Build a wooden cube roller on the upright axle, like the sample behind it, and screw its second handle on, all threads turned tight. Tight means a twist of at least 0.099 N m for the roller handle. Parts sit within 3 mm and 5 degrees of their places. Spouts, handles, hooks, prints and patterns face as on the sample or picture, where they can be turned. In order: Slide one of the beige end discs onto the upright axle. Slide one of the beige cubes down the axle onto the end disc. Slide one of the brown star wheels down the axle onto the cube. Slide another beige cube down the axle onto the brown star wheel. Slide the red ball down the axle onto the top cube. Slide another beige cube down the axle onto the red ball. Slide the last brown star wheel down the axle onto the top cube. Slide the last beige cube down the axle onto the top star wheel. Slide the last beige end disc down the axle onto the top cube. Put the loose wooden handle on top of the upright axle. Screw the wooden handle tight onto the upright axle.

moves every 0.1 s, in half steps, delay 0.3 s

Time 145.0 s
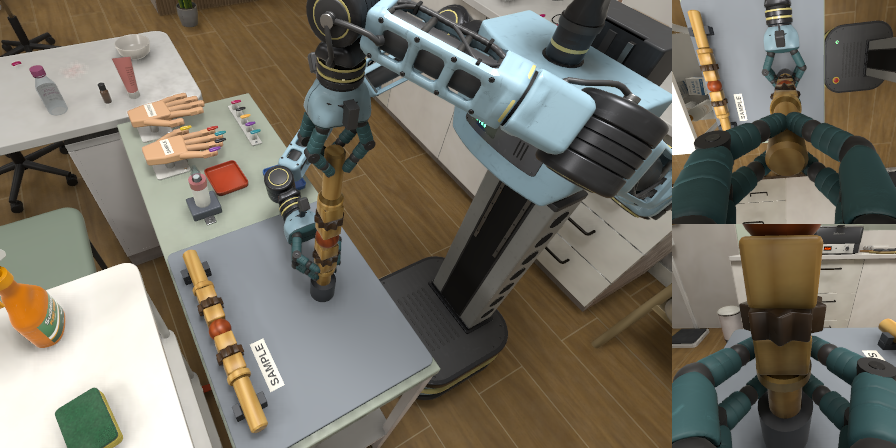C551 R507678365548517414412500452028t518477631i519522630m481521630r481481631e519646475 L507604365500600500598500519000t519508629i519495628m481488630r481516630e575567334

L503498500500640500500
L503498500500640500500
L502498501500640500500e492514501
L502498501500640500500
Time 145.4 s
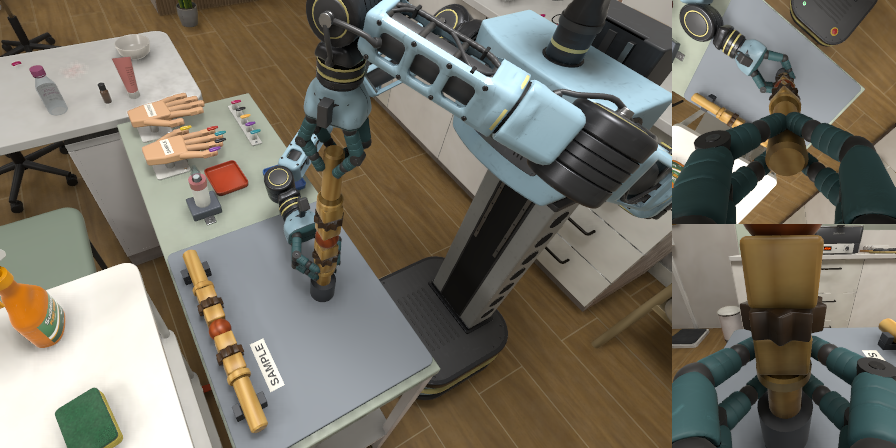C551 R507678365548517414412501452028t519478631i519522630m481521630r481481631e519646475 L507604365500600500581500441000t519508629i519495628m481488630r481516630e574570334

L503498502499640502500
L504498501499640502500e494512498
L504498501497640500500
L503498500498640499500
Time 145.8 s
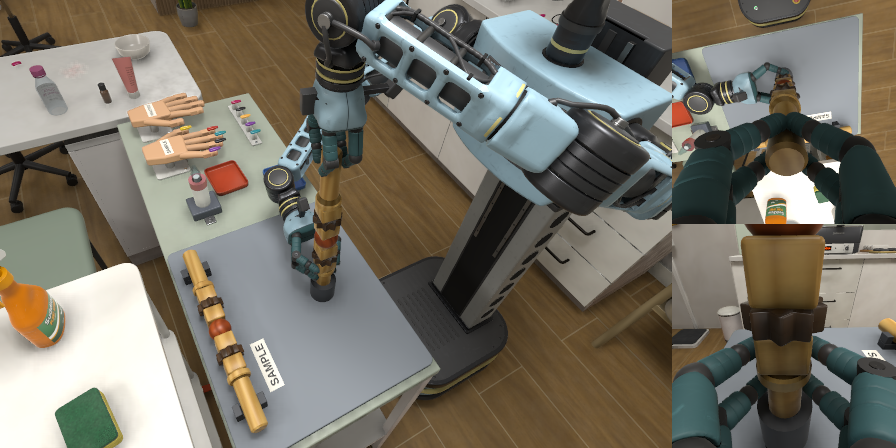C551 R507678365548517414412501452028t519478631i519522630m481521630r481481631e519646475 L506604365500600500511500401000t519508629i519495628m481488630r481516630e573572333

L504498501500640500500e494508501
L504498501500640500500
L504498501500640500500
L503498502499640502500
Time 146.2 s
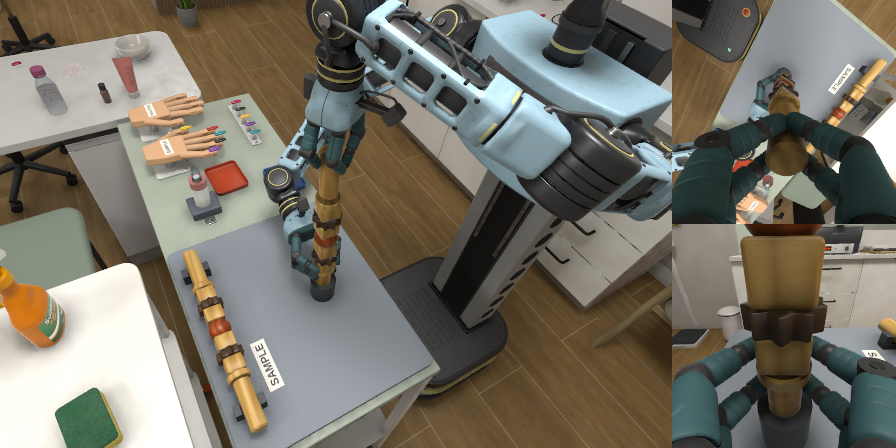C551 R507678365548517414412501452028t519478631i519522630m481521630r481481631e519646475 L506604365500600500435500424000t519508629i519495628m481488630r481516630e572574333

L502498501499616502500
L502498501499572502500
L503498500500508500500t499497499i500505498m500510496r500489496e500496503
L504498501500442500500t499503500i500497500m500503498r500495498e502490504
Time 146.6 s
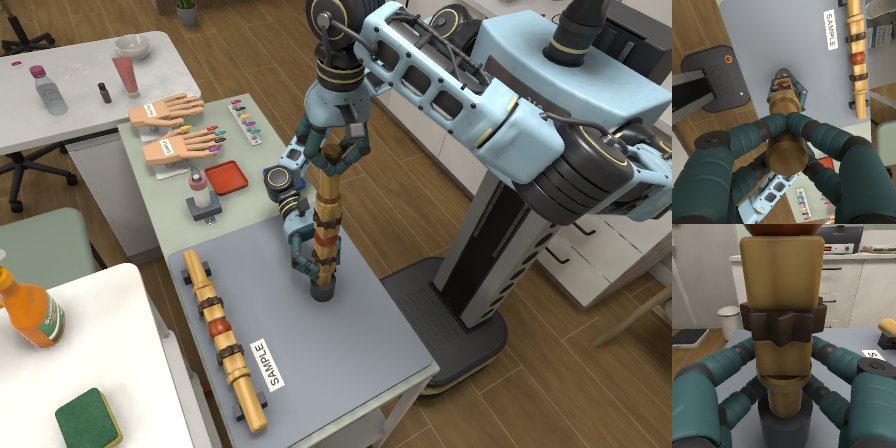C551 R507678365548517414412501452028t519478631i519522630m481521630r481481631e519646475 L507604365500600500400500496000t519508629i519495628m481488630r481516630e571576332

L504498501500396500500t500510502i500488503m500495501r500502501
L504498501500372500500t500511502i500485503m500492501r500504501
L503498500500366500500t500510502i500485503m500493501r500505501e502492504
L503498500502364501500t500505501m500494501
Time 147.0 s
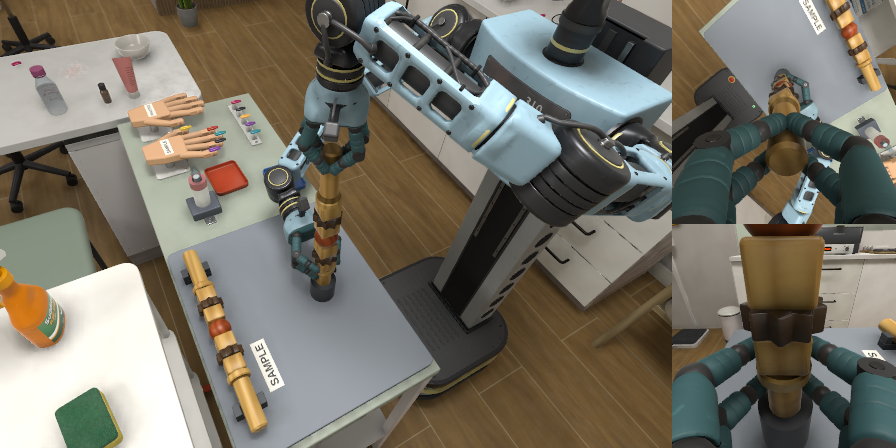C551 R507678365548517414412501452028t519478631i519522630m481521630r481481631e519646475 L507604365500600500400500497000t519510629i519494628m481487630r481516630e571575333

L503498500502364501500i500497500m500498500
L503500500500364500500r500501500e504490505
L503500500500364500500i500501500m500501500
L503500502500364500500
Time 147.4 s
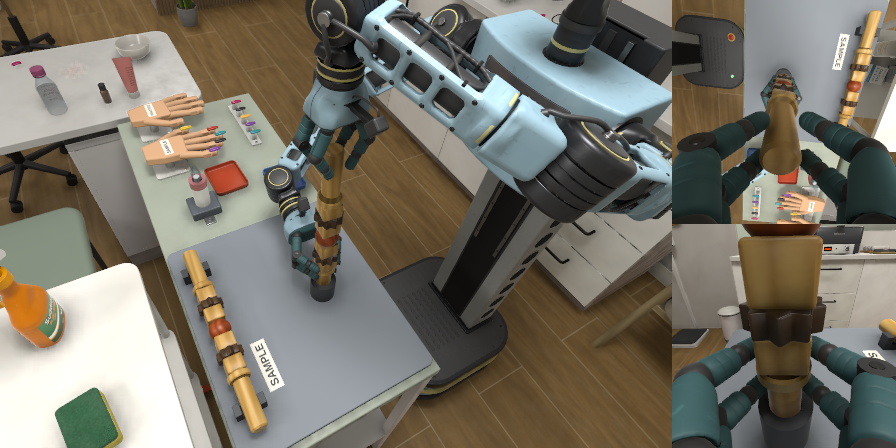C551 R507678365548517414412500452028t519478631i519522630m481521630r481481631e519646475 L507604365500600500431500427025t519520631i519479631m481479631r481520631e572574333

L503498502500364500500e505488506
Rt500530486i499455469m499455468r499544470 L504498501500366500500
L503498500500366500500t500495500i500505500m500505500r500496500
L503498500502366501500e505488503
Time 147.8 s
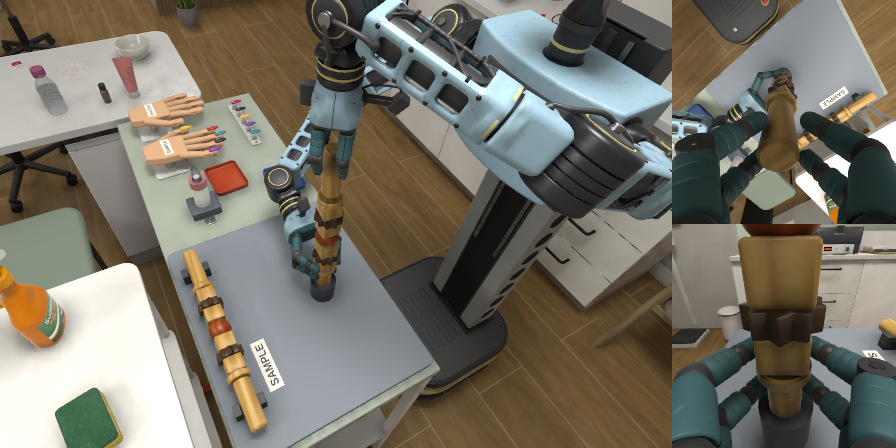C551 R507678365548517414412500452028t519478631i519522630m481521630r481481631e519646475 L507604365500600500504500400025t519521631i519480631m481479631r481521631e573572333

L503500500502388501500t500495500i500505500m500505500r500496500
L503498500499430502500t500495500i500499500m500505500r500496500
Lt500496500m500505500r500496500
L502498501500492500500t500497500r500496500
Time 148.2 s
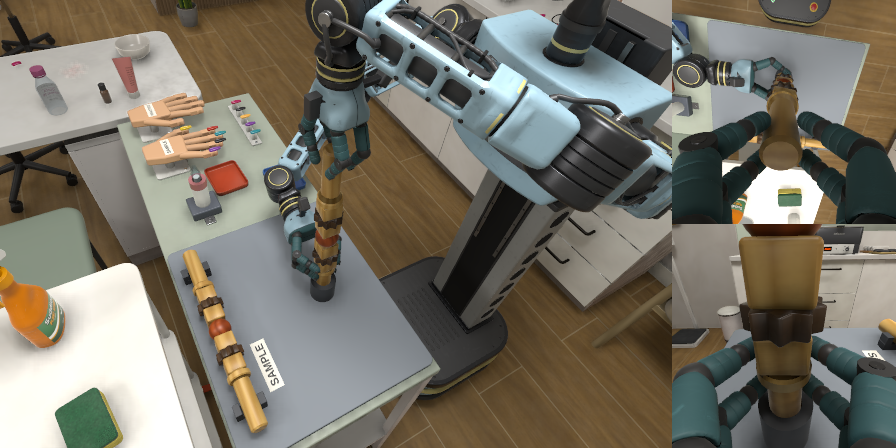C551 R507678365548517414412500452028t519478631i519522630m481521630r481481631e519646475 L507604365500600500574500433017t519517631i519484631m481483631r481518631e574569334

L503500500t500498499i500503499m500503499r500499499
Lt500495498i500509498m500507497r500495498
L504500501500508500500r500495498
L504498501500546500500t500495498r500495498
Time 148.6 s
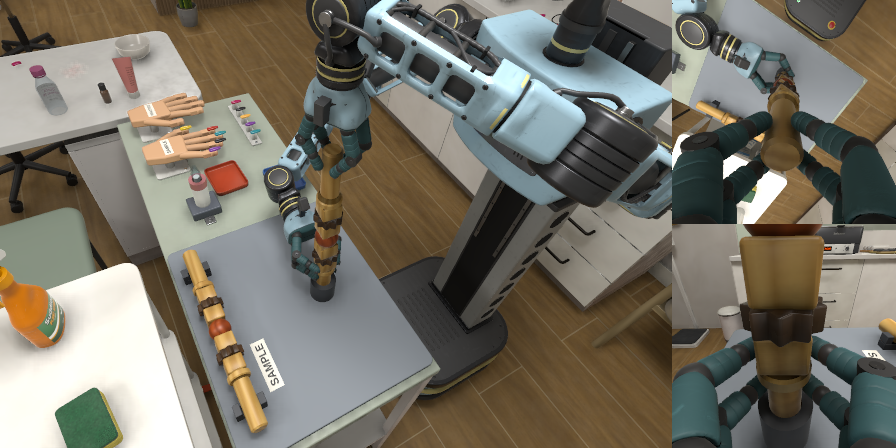C551 R507678365548517414412500452028t519478631i519522630m481521630r481481631e519646475 L506604365500600500586500450014t519513631i519482631m481487631r481514631e574569334

L503498502500590500500t500494497i500507497m500506497r500495498
L503498500500624500500t500493497i500509497m500507497r500494498e494512498
L503498500499638502500i500510496m500509496r500493497
L504498501500642500500t499492497i500512496m500510496r500492497
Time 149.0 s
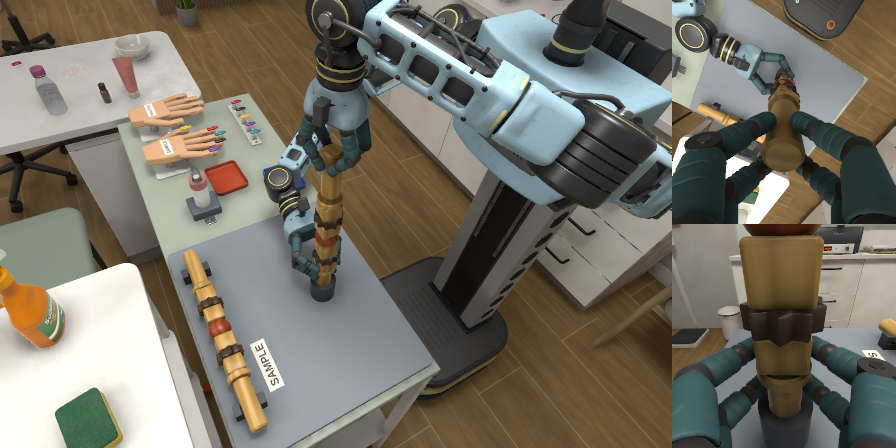C551 R507678365548517414412500452028t519478631i519522630m481521630r481481631e519646475 L507604365500600500579500438009t519512631i519486631m481490630r481511629e574570334

L504498501500642500500t499491496i500513494m500511495r500491496e494512501
L504498501500642500500
L503498500499642502500
L503498500499642502500i500512495e492508501
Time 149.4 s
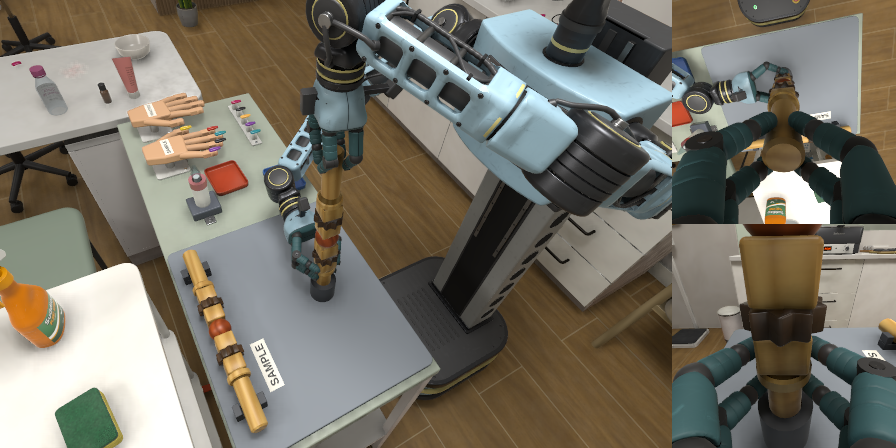C551 R507678365548517414412500452028t519478631i519522630m481521630r481481631e519646475 L507604365500600500511500401007t519511630i519487630m481491630r481509629e573572333

L503498500498640499500
L504498501498640499500
L503498502498642499500
L503498502500642500500e496508502
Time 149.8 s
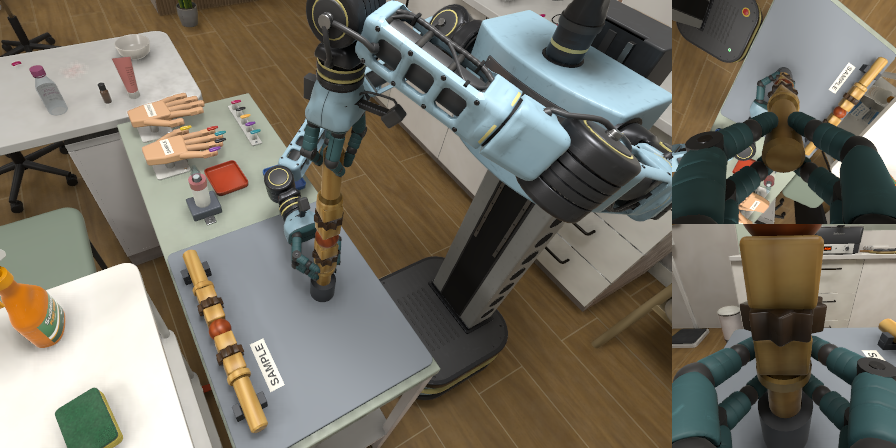C551 R507678365548517414412500452028t519478631i519522630m481521630r481481631e519646475 L506605364500600500426500432007t519511630i519488630m481491630r481509629e572574333

L504498501500634500500
L504498501500596500500
hold
hold
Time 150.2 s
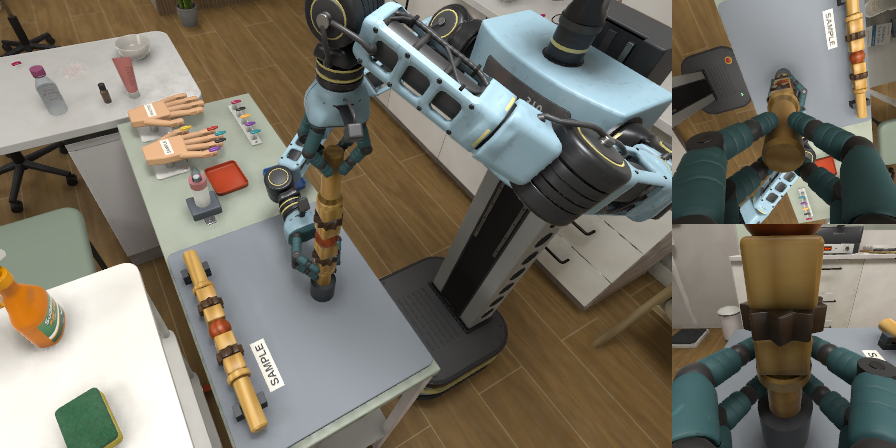C551 R507678365548517414412501452028t519478631i519522630m481521630r481481631e519646475 L506605365501600500400501498007t519511630i519488630m481491630r481509629e571575333

Lt499495498i500508497m500505498r500496498
hold
hold
L503498500499456502500t500497499i500504498m500503499r500497499
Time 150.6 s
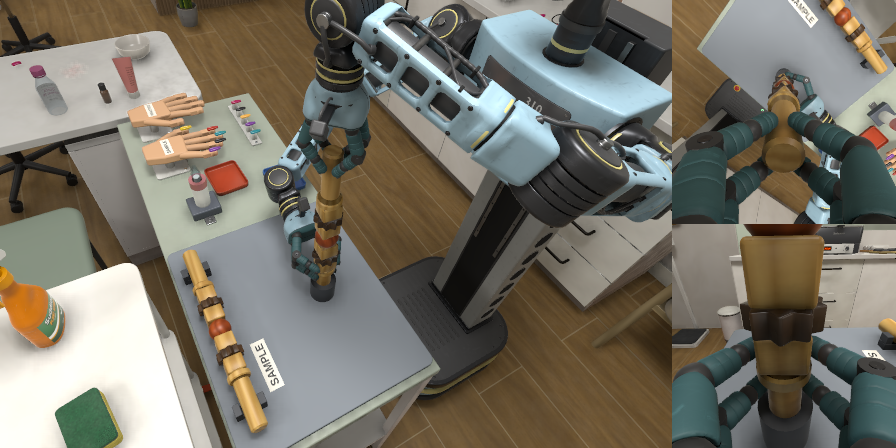C551 R507678365548517414412501452028t519478631i519522630m481521630r481481631e519646475 L507605365501600500405501530007t519511630i519487630m481491630r481509629e571576333

L503498500499410502500t500499500i500501500m500501500r500499500
L503498500499376502500t500502500i500498500m500498500r500502500e503490502
L503498500502366501500t500504500i500496500m500496500r500504500
L503498500502362501500t500509500i500491500m500489500r500510501
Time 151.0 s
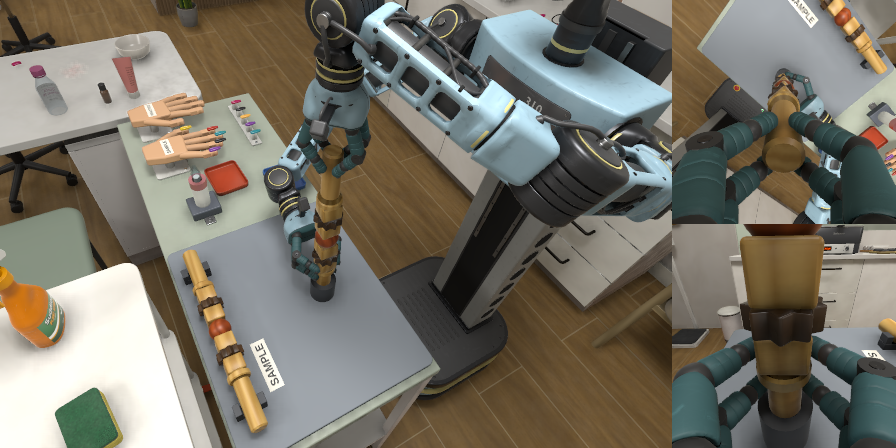C551 R507678365548517414412501452028t519478631i519522630m481521630r481481631e519646475 L507605365500600500402500518008t519511630i519487630m481490630r481510629e571576333

L503498500502362501500t500511500i500489500m500487500r500513501e502490504
L504498501500362500500t500507500i500489500m500488500r500509501
L504498501500362500500i500496500m500494500r500505501
L504498501500362500500i500501501m500499501e504488505
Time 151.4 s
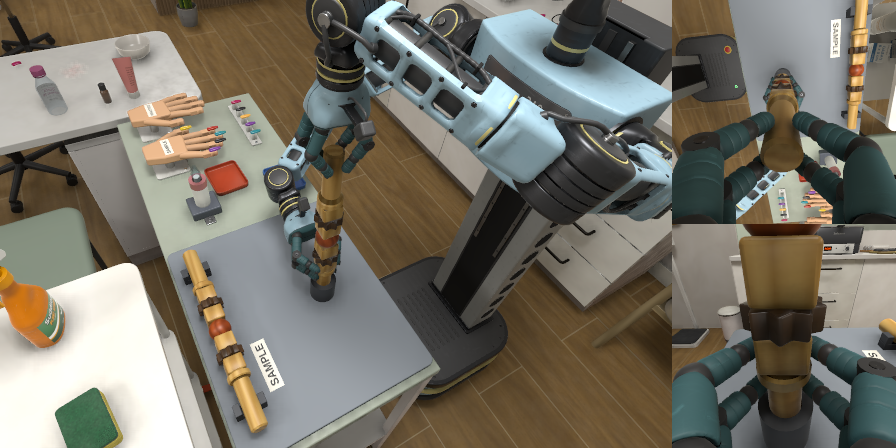C551 R507678365548517414412500452028t518478631i519522630m481521630r481481631e519646475 L506604365500600500418500443020t519518631i519481630m481483630r481516629e572574332

L502498501500362500500t500500501m500502501
L502498501502362501500
L502498501502362501500e504488505
Ri499455470m499455469r499544470 L504498501502362501500
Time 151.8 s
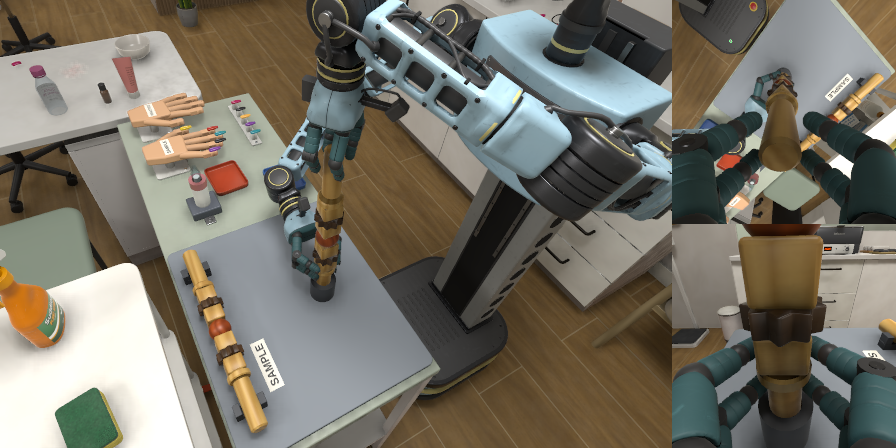C551 R507678365548517414412500452028t518478631i519522630m481521630r481481631e519646475 L507604365500600499484499401031t519523631i519476631m481476631r481523631e573572333

L504498501500362500500
L504498501500364500500e504488508
L503498500500364500500
L503498500502362501500
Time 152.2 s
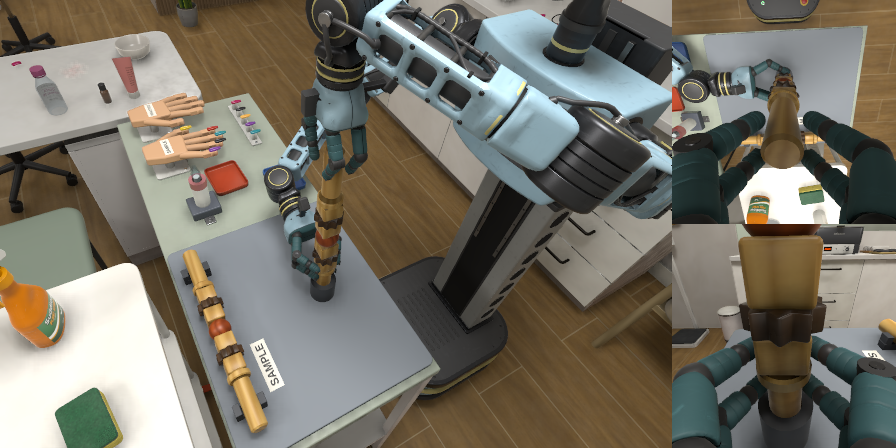C551 R507678365548517414412500452028t518478631i519522630m481521630r481481631e519646475 L506604365500600500561500421030t519523631i519477631m481477631r481523631e574570333

L503498500502362501500e505486506
L503498500502362501500
L504498501500362500500
L504498501500362500500e506486509
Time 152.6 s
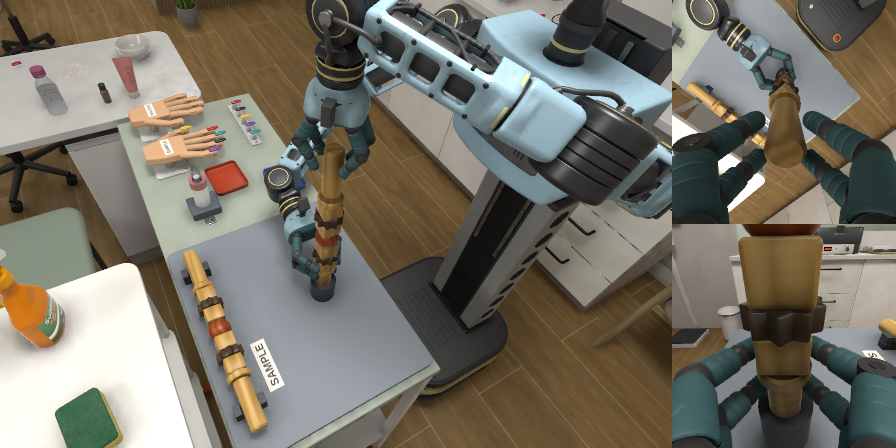C551 R507678365548517414412500452028t518478631i519522630m481521630r481481631e519646475 L507604365500600500599500490029t519523631i519477631m481477631r481523631e575568334

L504498501500364500500
L503498500499364502500
L503498500499362502500e506484512
L503498500500362500500
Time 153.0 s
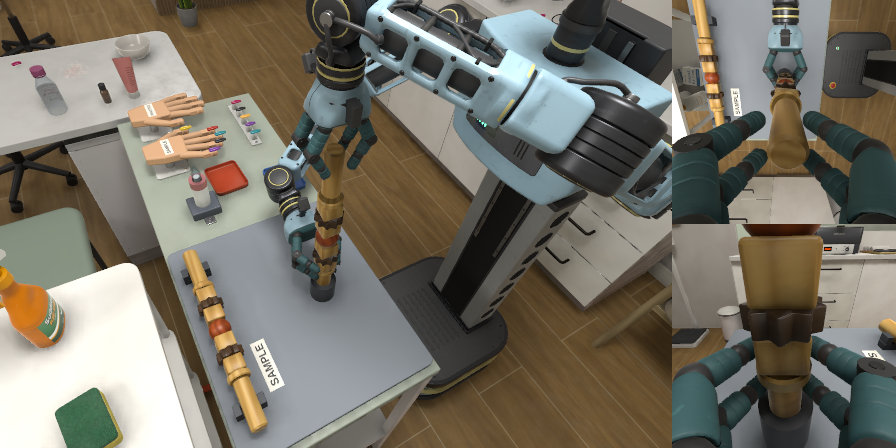C551 R507678365548517414412500452028t518478631i519522630m481521630r481481631e519646475 L507604365500600500576500565029t519523631i519477631m481477631r481523631e576565336

L503498500500362500500t500493500i500507500m500506500r500495501
L503498500502362501500t500495499i500504499m500504499r500496500e507484515
L502500501499370502500t500494498i500508498m500508498r500493498
L503498502499408502500t500495500i500505500m500505500r500496500
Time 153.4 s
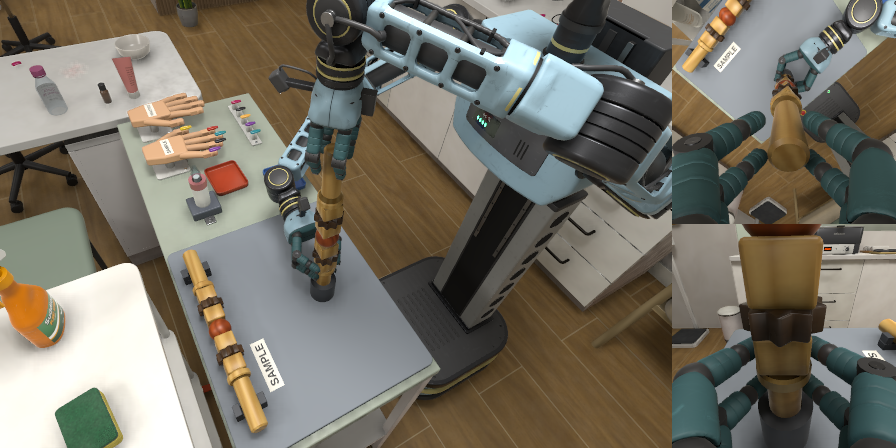C551 R507678365548517414412500452028t518478631i519522630m481521630r481481631e519646475 L507604365501600500495500600027t519522632i519478631m481478631r481522631e577563337

Lr500501500
L503498500500484500500t500497501i500503501m500503501
Lt500499500i500502500m500502500r500498500
Lt500494497i500510496m500510496r500488497
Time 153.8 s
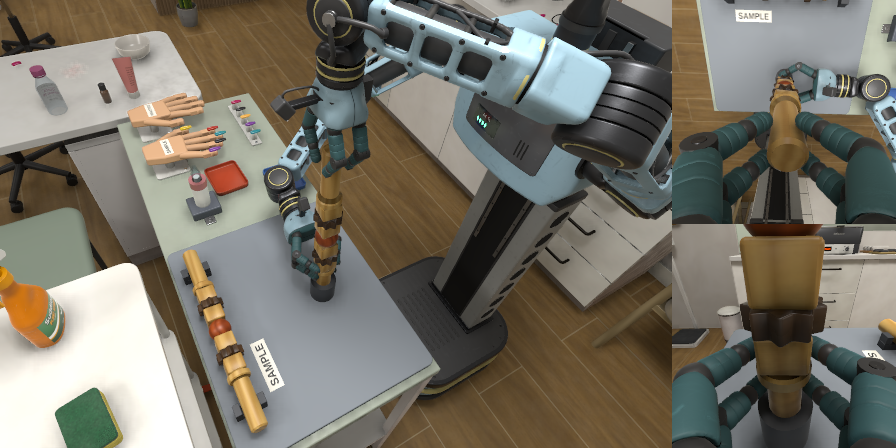C551 R507678365548517414412500452028t519478631i519522630m481521630r481481631e519646475 L506604365500600500442500581014t519515631i519485631m481485630r481517630e578560339

Lt500489495i500516492m500516492r500481493
Lt500489495i500517492m500518491r500480492
L504498501500508500500t500496498i500507497m500512495r500488495
L504498501500544500500i500505498m500511496r500489496
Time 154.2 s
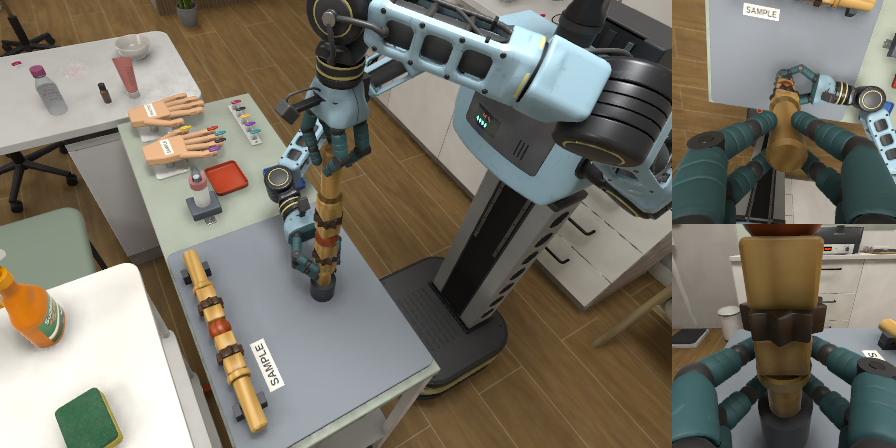C551 R507678365548517414412500452028t519478631i519522630m481521630r481481631e519646475 L506604365500600500439500579001t519509629i519492629m481488630r481515630e578560339

Ri499455470m499455468r499544469 L504498501500586500500
L504498501500618500500t499497499m500511496e492514490
L503498500500630500500t499496499i500507497m500512495r500487495
L503498500500634500500t500495498i500508496m500514494r500485494
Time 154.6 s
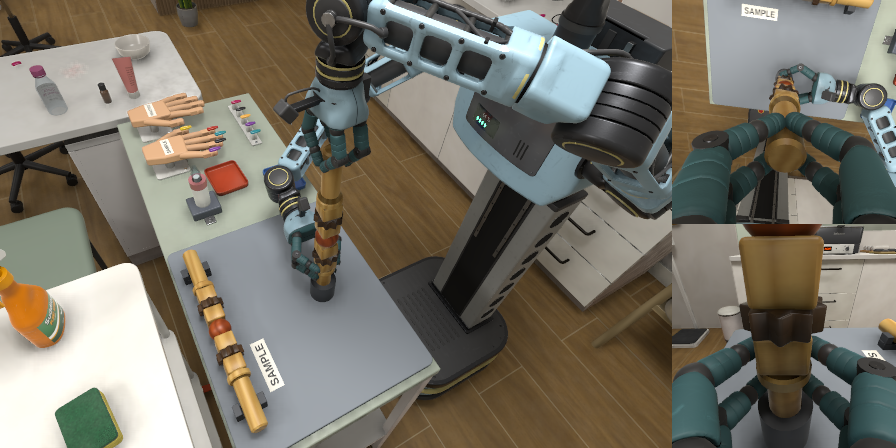C551 R507678365548517414412500452028t519478631i519522630m481521630r481481631e519646475 L507604365500600500450501586000t519508629i519493628m481488630r481514630e578561339

L504498501500634500500t500494497i500510495m500516493r500484493e491516491
L504498501500634500500
L504498501500634500500
L503498500500634500500m500515493e492516494
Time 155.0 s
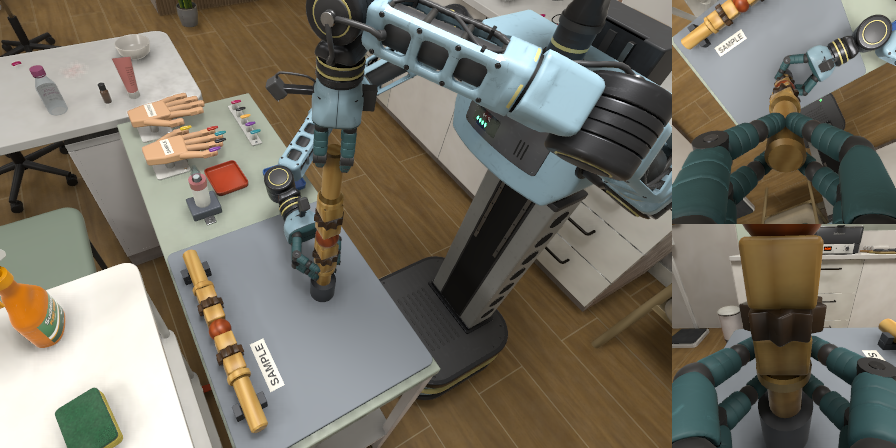C551 R507678365548517414412500452028t519478631i519522630m481521630r481481631e519646475 L506604365500600500532500595000t519508629i519494628m481488630r481514630e576564337

L503498500500634500500
L503498500500634500500
L504498501500634500500e491516496
L503498500500636500500
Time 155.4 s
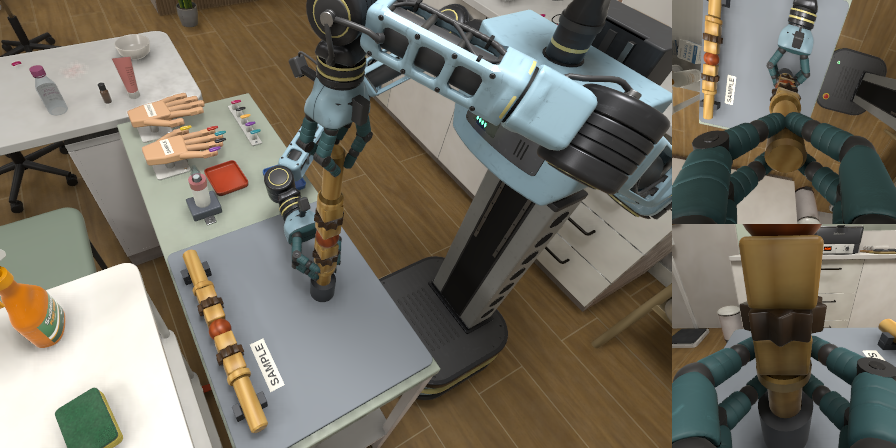C551 R507678365548517414412500452028t519478631i519522630m481521630r481481631e519646475 L507604365500600500585500553000t519508629i519494628m481488630r481514630e575566335

Rt500531486i499455471m499455469r499544470 L504498501500636500500
L502498501500634500500e493514500
Ri499455470m499455468r499544469 L502498501500634500500
L504498501498634499500
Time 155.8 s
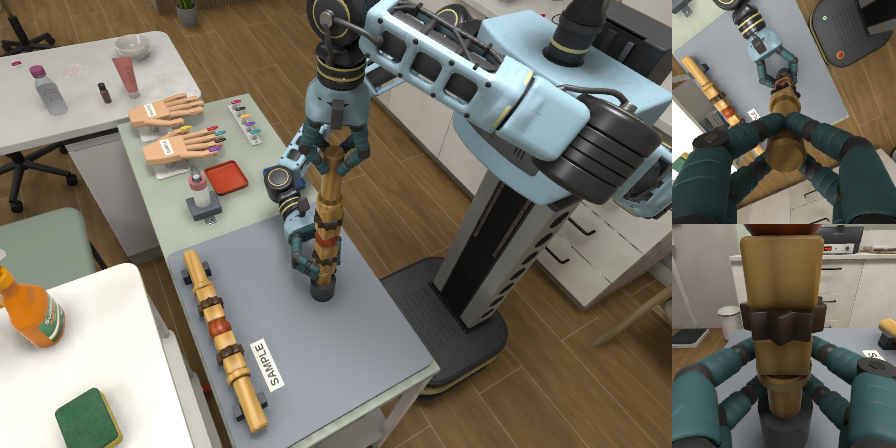C551 R507678365548517414412500452028t519478631i519522630m481521630r481481631e519646475 L507604365500600500597500476000t519508628i519494628m481488630r481514630e574569334

L504498501498634499500e494512501
L504498501500634500500
L504498501500634500500
L504498501500636500500e493512500
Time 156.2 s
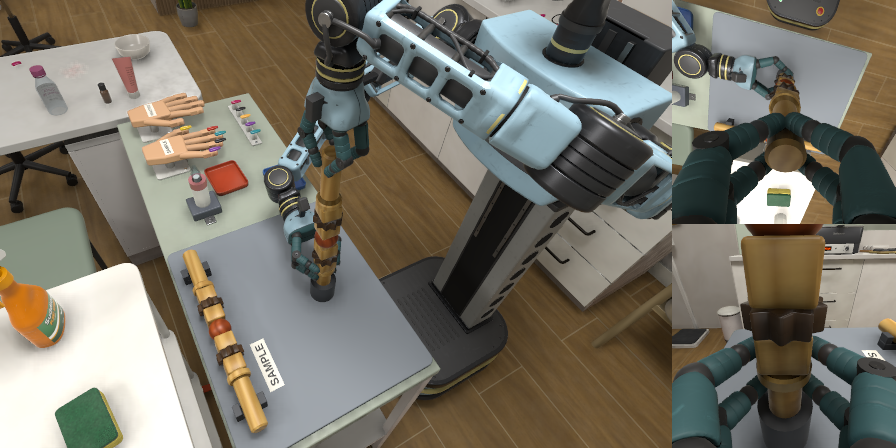C551 R507678365548517414412501452028t519478631i519523630m481521630r481481631e519646475 L507604365500600500551500414000t519508628i519494628m481488630r481514630e573571333

L503498500499636502500
L502498501499636502500
L502498501499634502500e493510503
L504498501498634499500
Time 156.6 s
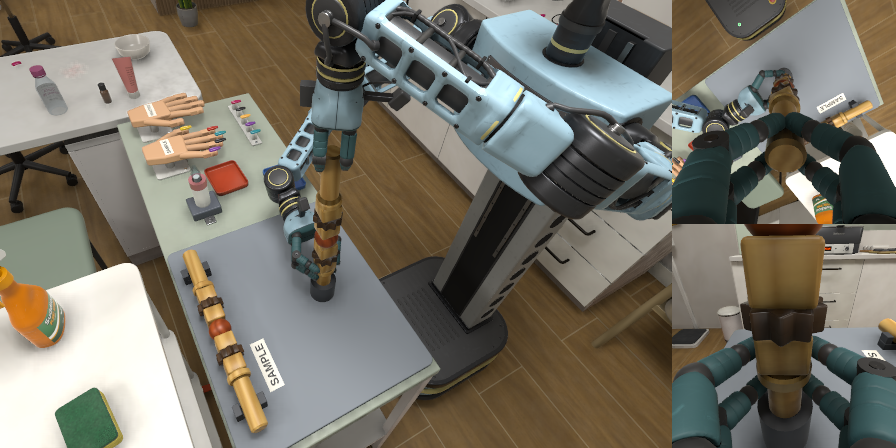C551 R507678365548517414412501452028t519478631i519523630m481521630r481481631e519646475 L507604365500600500465500406000t519508628i519494628m481488630r481514630e572573333

L504498501498634499500
L504498501500634500500e496508502
L504498501500628500500
L503498500500590500500
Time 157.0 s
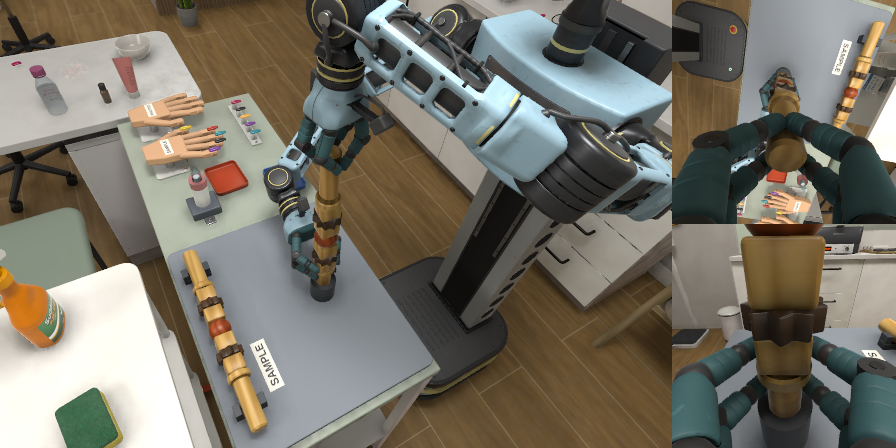C551 R507678365548517414412501452028t519478631i519522630m481521630r481481631e519646475 L507604365500600500409500459000t519508628i519494628m481488630r481514630e571575333

L503498500499542502500i500509496
L502498501499472502500t500499499i500504498m500509496r500490496
L503498502499416502500t500507501i500493501m500499499r500499499e503488502
L504498501500378500500t499512503i500486503m500491501r500506501e508476506
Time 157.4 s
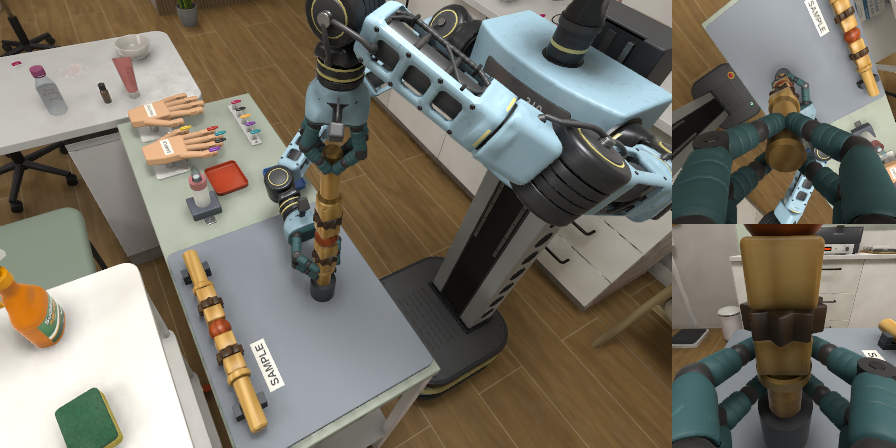C551 R507678365548517414412500452028t519478631i519522630m481521630r481481631e519646475 L506604365500600500401500515000t519508628i519494628m481488630r481514630e571576333

L504498501500364500500t499513503i500485503m500491501r500507501
Rt500531485i499455470m499455468r499544469 L503500500502362501500t500508502i500486503m500491501r500507501e508480506
Ri499455470m499455468r499544469 L503500500502362501500t500503500i500493501m500495500
Ri499455470m499455468r499544469 L503500500502362501500i500498500m500499500r500502500
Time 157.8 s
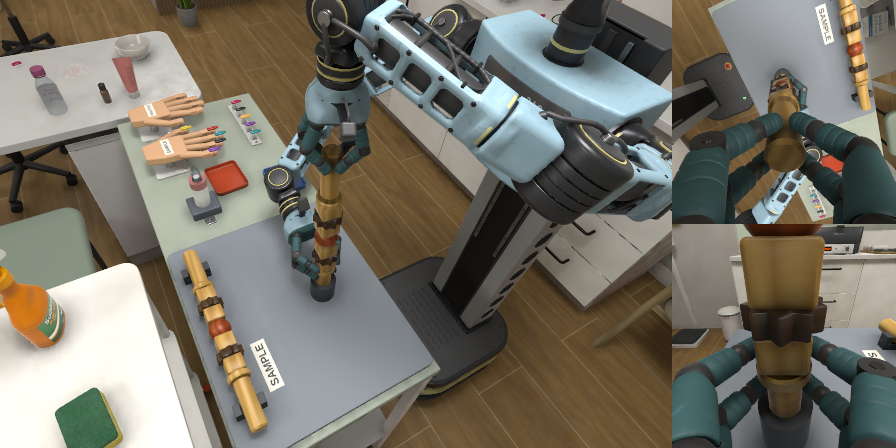C551 R507678365548517414412500452028t519478631i519522630m481521630r481481631e519646475 L507604365500600500405500468013t519516630i519487630m481483631r481516630e572573333

Ri499455470m499455468r499544469 L504498501500362500500i500501500e504488505
Ri499455470m499455468r499544469 L504498501500362500500
Ri499455470m499455468r499544469 L502498501500362500500i500501500
Ri499455470m499455468r499544469 L503498500500362500500e504488508
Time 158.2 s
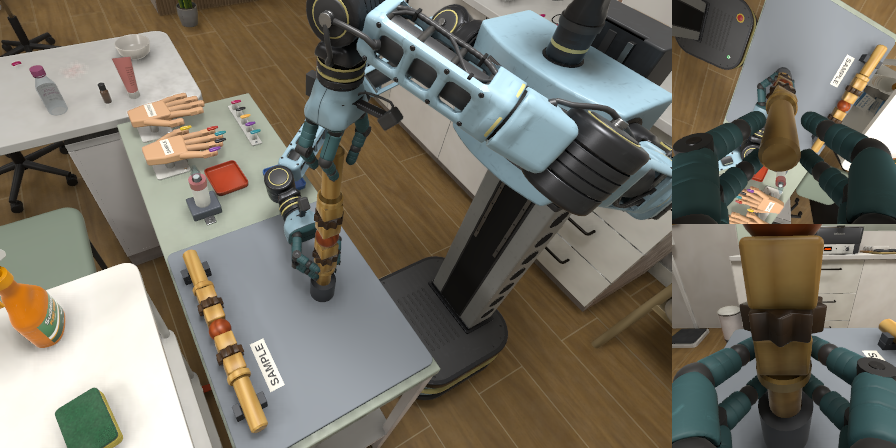C551 R507678365548517414412500452028t519478631i519522630m481521630r481481631e519646475 L507604365500600500458500409028t519521631i519477631m481478631r481522631e573571333

Ri499455470m499455468r499544469 L503500500502362501500
Ri499455471m499455469r499544469 L504500501502362501500e507484507
L504498501502362501500
L503498500500360500500
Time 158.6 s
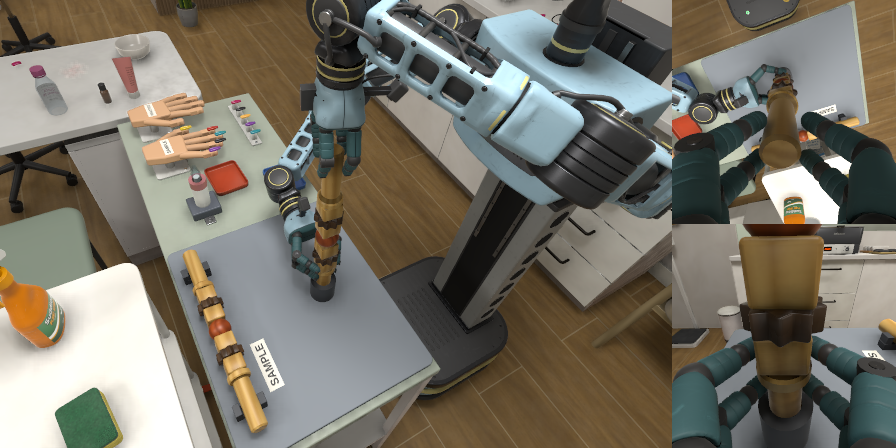C551 R507678365548517414412500452028t519478631i519522630m481521630r481481631e519646475 L507604365500600499547499412027t518521631i519478631m481478631r481522631e574568334

L503498500500360500500e505486511
L502500501500362500500
L503500500500362500500
L504498501500362503500e506484509
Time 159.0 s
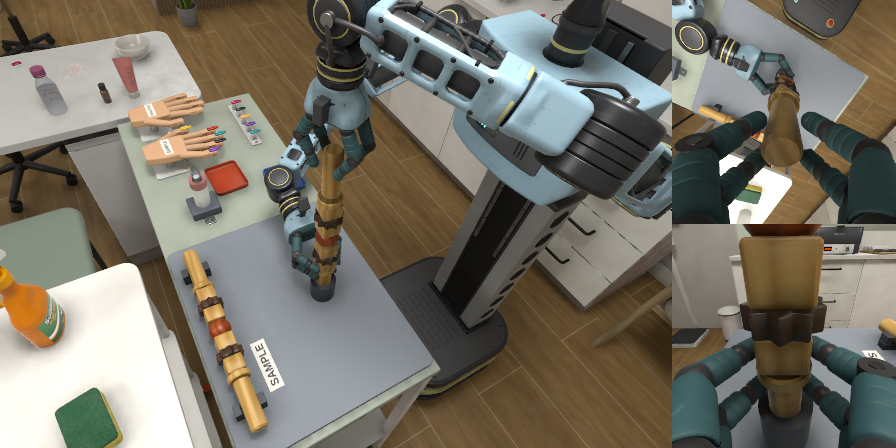C551 R507678365548517414412500452028t519478631i519522630m481521630r481481631e519646475 L507604365500600500593500464027t518521631i519478631m481478631r481522631e575566335

L504498501500362503500
L504498501499362502500
L503498500500362500500
L503498500500362500500
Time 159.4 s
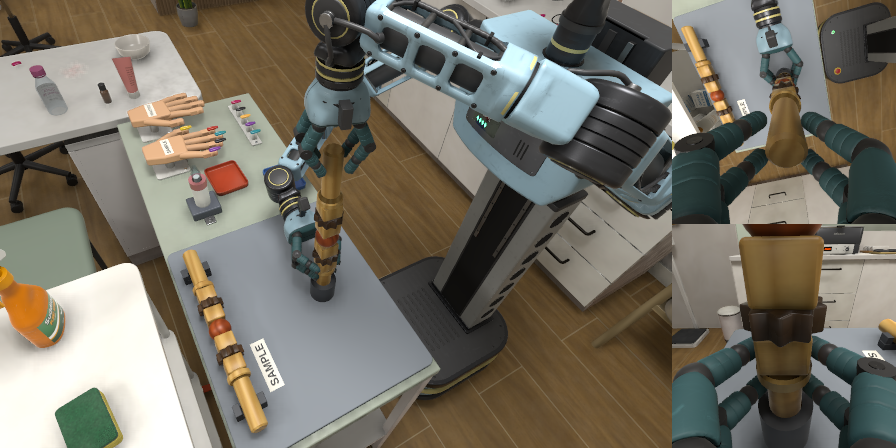C551 R507678365548517414412500452028t519478631i519522630m481521630r481481631e519646475 L506604365500600500590500543027t518521631i519478631m481479631r481522631e577563337

L502500501502362501500e505486513
L504500501502362501500
L504498501499362502500
L503498500500362500500e505484518
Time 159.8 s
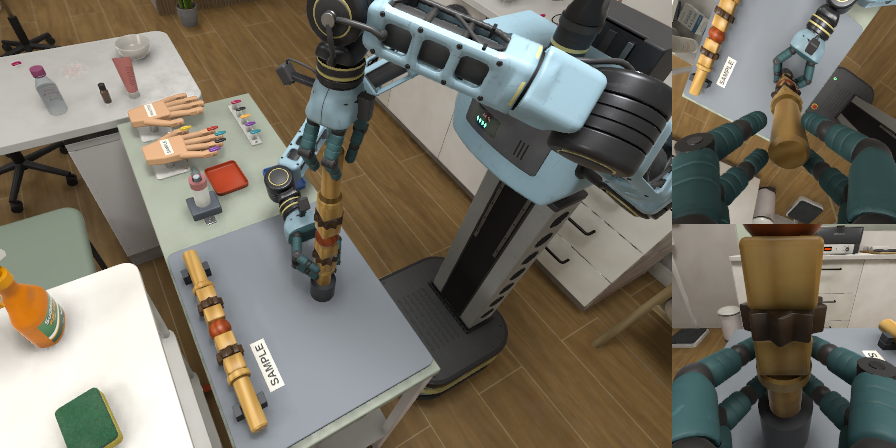C551 R507678365548517414412500452028t519478631i519522630m481521630r481481631e519646475 L507604365500600500531500595027t518521631i519478631m481479631r481522631e578561338

L503498500500370500500
L502500501500406500500
hold
hold
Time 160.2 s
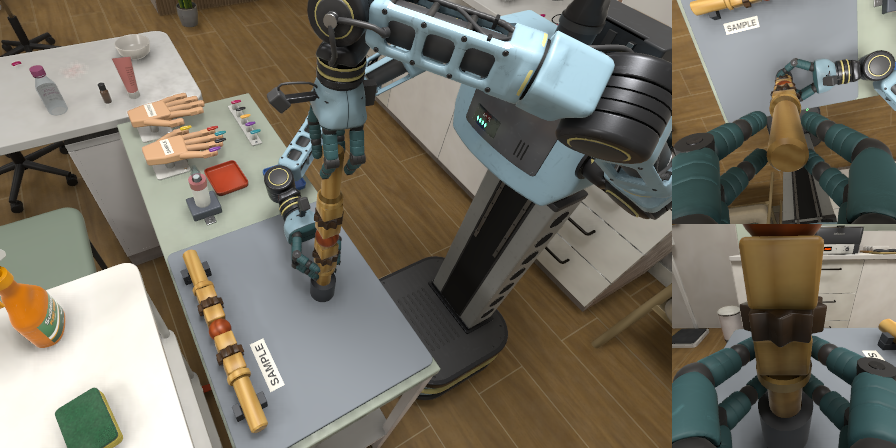C551 R507678365548517414412500452028t519478631i519522630m481521630r481481631e519646475 L507604365500600500452500588027t518521631i519478631m481479631r481522631e579558341

Lt500495500i500506500m500505500r500494500
Lr500490500
Lt500495500m500505500r500495500
Lt500495500i500506500m500505500r500495500
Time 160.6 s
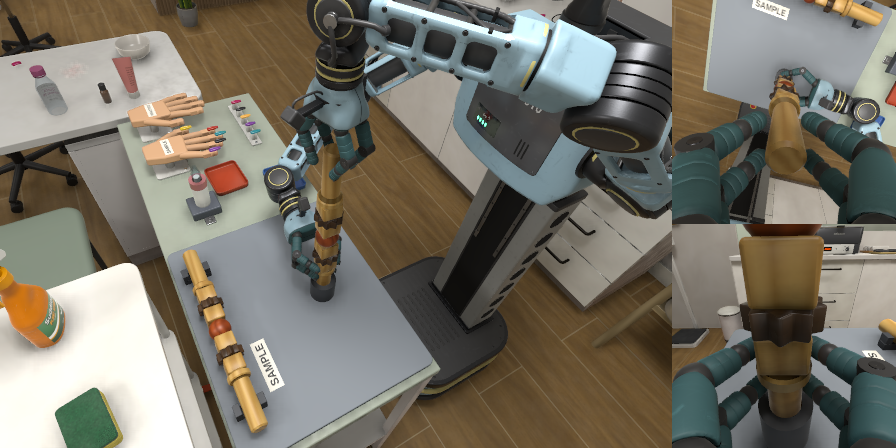C551 R507678365548517414412500452028t519478631i519522630m481521630r481481631e519646475 L506604365500600500427501569025t518521631i519479631m481479631r481521631e579557342

Lt500495500i500505500m500501500r500500499
Lt500498499i500504498m500504498r500495498
Lt500496498i500508496m500509496r500489496
Lt500493496i500513493m500516493r500483493
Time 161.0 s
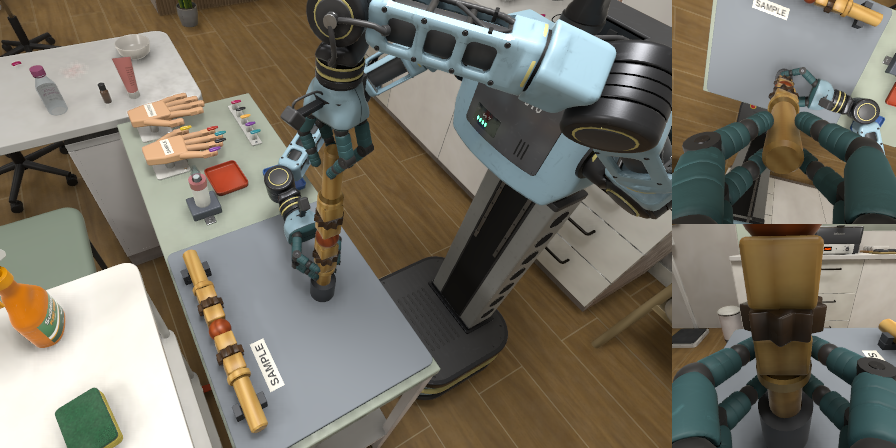C551 R507678365548517414412500452028t519478631i519522630m481521630r481481631e519646475 L506604365500600500428501569013t518515631i519485631m481483631r481516632e579557342

Lt500492496i500513494m500517493r500482492
Lt500496498i500508496m500513495r500486494
Lt500499500i500504499m500509497r500489496
hold
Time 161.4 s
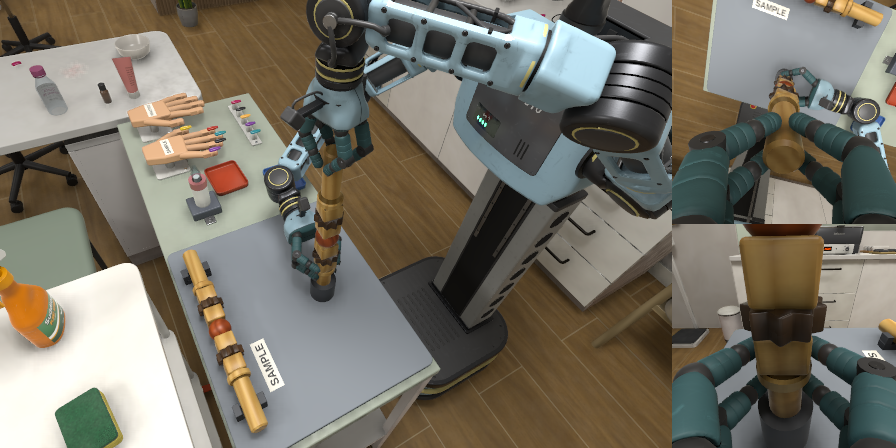C551 R507678365548517414412500452028t519478631i519522630m481521630r481481631e519646475 L506604365501600500428501569001t519509629i519492628m481486630r481513630e579557342

Li500504498
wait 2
L504498501499544502500
L504498501500588500500e494512491
L504498501500624500500
L503498500500634500500t500497498i500506497m500511495r500487494
L503498500500636500500t500496498i500508496m500513494r500485493e490520486
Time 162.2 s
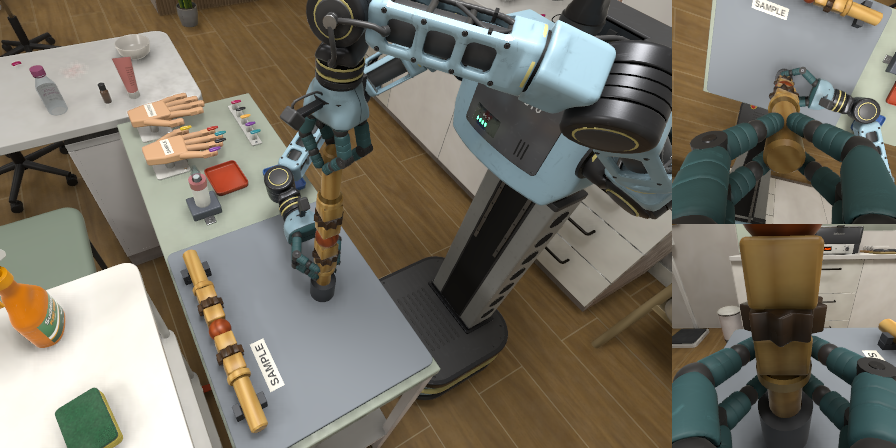C551 R507678365548517414412500452028t519478631i519522630m481521630r481481631e519646475 L507604365500600500436500577001t519510629i519492628m481486630r481514630e579558341

L503498500500638500500t500495498i500510496m500515494r500483493
L504498501500638500500t500496498i500510495e491516491
L503496500500638500500m500514494
L503498500500636500500
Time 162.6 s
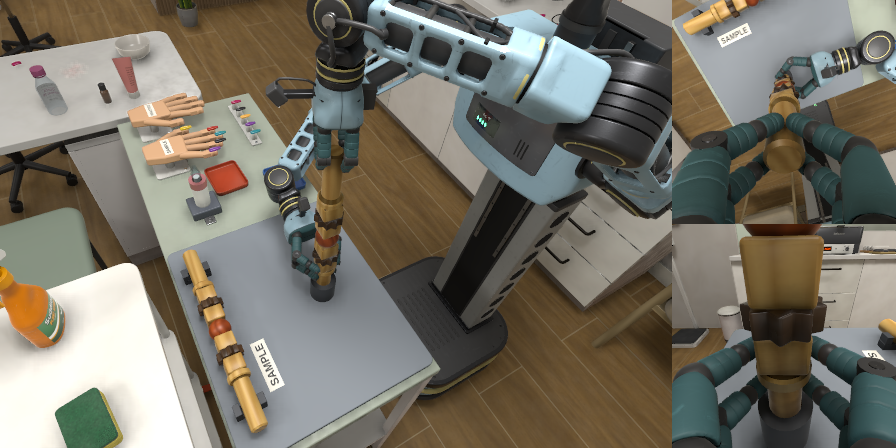C551 R507678365548517414412500452028t519478631i519522630m481521630r481481631e519646475 L507604365500600500509500600000t519509628i519493628m481487630r481513630e578561338

L503498500500636500500e491518491
L504498501500636500500
L504496501500638500500
L504498501500638500500e492516494
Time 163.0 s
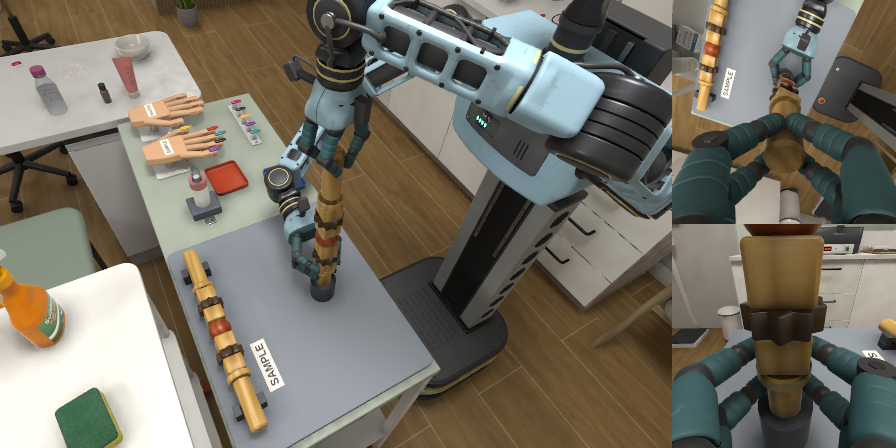C551 R507678365548517414412500452028t519478630i519523630m481521630r481481631e519646475 L506604365500600500584500554000t519509628i519493628m481487630r481513630e576564336

L503498500500638500500
L504498501500636500500
L504498501500636500500e490516498
L503498500500636500500
